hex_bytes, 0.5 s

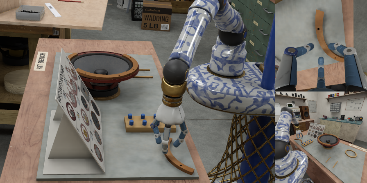R 146 739 1170, 0 100 1, 74 1 -67, 46, tips 0 -31 147, 27 15 147, -27 16 147. Base. Camera 796, 3 43 90, 100 -7 0

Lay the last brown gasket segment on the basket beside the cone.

7F787185A800800800ABF800800800800800800800800800800800800
